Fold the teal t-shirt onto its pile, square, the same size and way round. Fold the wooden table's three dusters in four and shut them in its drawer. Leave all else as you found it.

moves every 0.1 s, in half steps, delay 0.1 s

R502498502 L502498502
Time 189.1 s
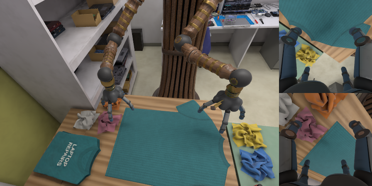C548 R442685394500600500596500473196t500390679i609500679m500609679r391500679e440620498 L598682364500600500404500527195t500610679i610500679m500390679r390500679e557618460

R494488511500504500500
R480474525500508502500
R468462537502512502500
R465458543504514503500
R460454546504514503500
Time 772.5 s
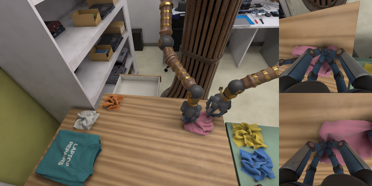C548 R562721382500600500551500414005t500488680i517500679m500513680r481500679e532627479 L601718390477597507587517547007t500512679i513500679m498485680r487500678e697583389

Rt500514491i475499487m500476486r522500488
R499504504t500516490i474500485m501475484r523500487
Rt500515491
hold
hold
hold
R499506504
hold
hold
hold
hold
hold
R499504504
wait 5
R497506504
hold
hold
hold
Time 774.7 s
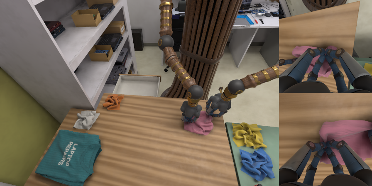C548 R562721382500600500551500414003t500489679i515500679m499512679r483500678e532626479 L601718390477597507587517547007t500512679i513500679m498485680r487500678e697583389

R491490509 L497482504500502498500
R484472512500502500500 L493464503
R478460513 L491456505499500496500
R476454512 L489454506499500496500
R471454514500502500500 L485454506499500496500
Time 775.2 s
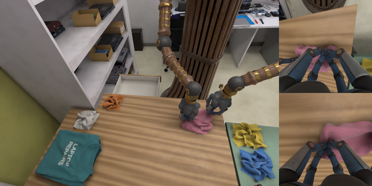C548 R559715384500600499550499413003t500489678i515500679m499512679r483500678e529629483 L600710391479598507587515546007t500512679i513500679m498485680r487500678e698580387

R469456513 L483456505499500494500
R464456512502502502500 L479458507499502494500
R459458514 L475462506499502496500
R457460515502502500500 L470466507499500496500
R455462517 L468466511499500496500
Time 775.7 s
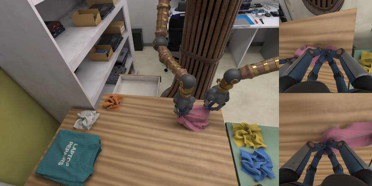C548 R549703387500600500549500413003t500489678i515500679m499512679r483500678e523632488 L594699391484598506588512545007t500512679i513500679m498485680r487500678e695576382

R448464518500502500500 L464466512499500496500
R447466518 L459468514499500496500
R445468517502502502500 L453472513499500496500
R443470517502502502500 L451476512499500496500
R442474519 L451478512499500496500
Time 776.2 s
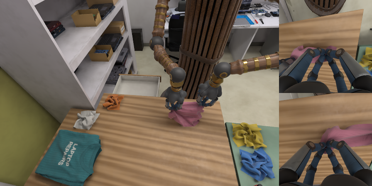C548 R536694391500600500547500412003t500489678i515500679m499512680r483500678e517634494 L582691394487599505589509545007t500511679i513499679m498485680r487499678e686578376

R443476517500502502500 L451480514499500496500
R445480517 L451486516499500496500
R447484516 L453490515499500496500
R451486514502502500500 L457492513e447514479
R457490513 L464494512498498498500
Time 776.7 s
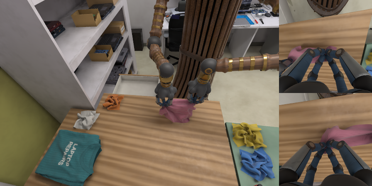C548 R522688396500600500546500411003t500489678i515500679m499512680r483500678e512635498 L568687398490599504589507545006t500511679i513499679m498485680r487499678e671583370

R472494508 L479496507
hold
R497498504 L504500503
hold
hold
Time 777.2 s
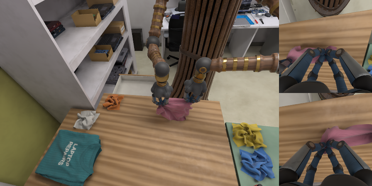C548 R517687397501600500546500411003t500489678i515500679m499512680r483500678e510635499 L564686399491600503589507546006t500511679i513499679m498485680r487499678e665585368

hold
hold
hold
hold
hold
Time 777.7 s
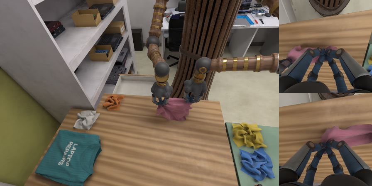C548 R517687397500600500546500411003t500489678i515500679m499512680r483500678e510635500 L564686399491600503589507546006t500511679i513499679m498485680r487499678e665585368

hold
hold
hold
hold
hold
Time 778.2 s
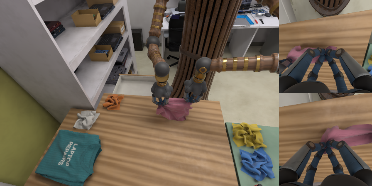C548 R517687397500600501546500411003t500489678i515500679m499512680r483500678e510635499 L564686399491600503589507546006t500511679i513499679m498485680r487499678e665585368

hold
R504510513 L507512509500500500500
R510522526 L512526516500500502500
R513532532498500502500 L513536520502500502500
R513536532 L513540520501500504500
R511542530 L511544520501500504500
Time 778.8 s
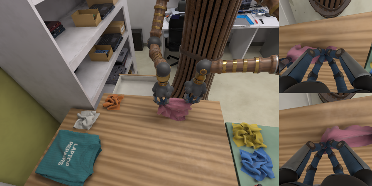C548 R520693402500600500546500411003t500489678i515500679m499512680r483500678e513638504 L565692402489599504589508546006t500511679i513499679m498485680r487499678e667588370

R510546528 L508546515501500504500
R506548523 L506546511499500504500
R505548517 L504544511
R504542513 L503540507
R502536511 L503534507
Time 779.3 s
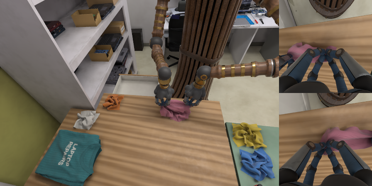C548 R522705407500600500546500411003t500489678i515500679m499512679r483500678e517643511 L566704405486599504588511545006t500511679i513499679m498485680r487499678e669595375

R501520506 L501518504500500500500
R499504504 L502506502
hold
hold
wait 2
R495500495 L498498498
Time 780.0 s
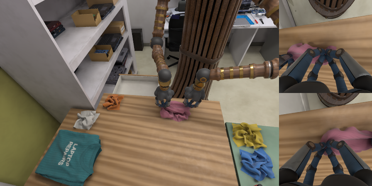C548 R522709408500600500546500411003t500489678i515500679m499512679r483500678e518644513 L567708405486599505588511545006t500511679i513499679m498485680r487499678e668597376

R490500484 L493498491
R487498478 L492500485
R486498475 L491500482
R486500475 L491498482500498502500
R486498475e479480468 L493498483
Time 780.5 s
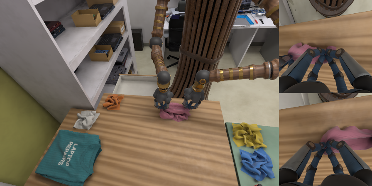C548 R520709404500600500546500411003t500489678i515500679m499512679r483500678e516641508 L565708402486599505589511545006t500511679i513499679m498485680r487499678e667597375

R489498478 L494500485500500500500
R487496482 L494498487
hold
L500498498
R500498502
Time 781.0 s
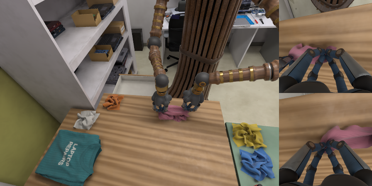C548 R517709398500600500546500411003t500489678i515500679m499512680r483500678e513638503 L562708398485599505588511546006t500511679i513499679m498485680r487499678e666596374

hold
hold
hold
hold
R505482517 L508484515502500498500
R511464534500502500500 L516468529506500499500
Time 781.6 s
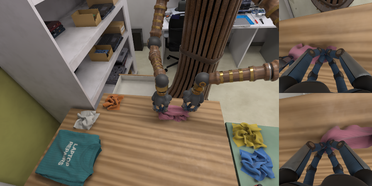C548 R517709398500600500546500411003t500489678i515500679m499512680r483500678e513638503 L563708398485599505588511546006t500511679i513499679m498485680r487499678e666596374

R515458545500504500500 L518462537509498497500
R518464553502504500500 L521466544509498495500e507482493
R521476560504504501500 L520478550509502495500
R521488568506504501500 L521490558511504496500
R523498581508504499500 L523498571513506494500
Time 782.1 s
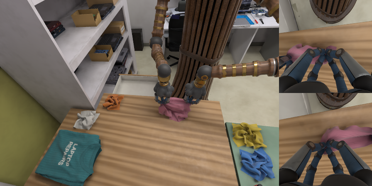C548 R522700412500600501542501409003t500489678i515500679m499512680r483500678e517643513 L568701409488598513589505546006t500511679i513499679m498485680r487499678e669593373

R526504589512504498500 L526502579513508492500
R526506587513504496500 L526506575511508492500
R522508578512504498500 L522510564511508492500
R515514555512504498500 L513516545509508493500
R509524532 L508524526507506495500
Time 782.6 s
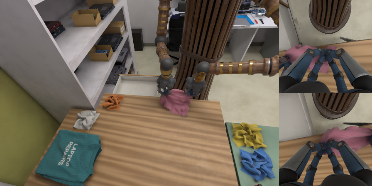C548 R530702433503599510539508408003t500489678i515500679m499512679r483500678e528650528 L574702428495597524592494540006t500511679i513499679m498485680r487499678e667596374

R503542517506502499500 L504538513
R500556510 L501552506
R499562506 L501556504
R499558504 L501552504
R499536504 L502532502
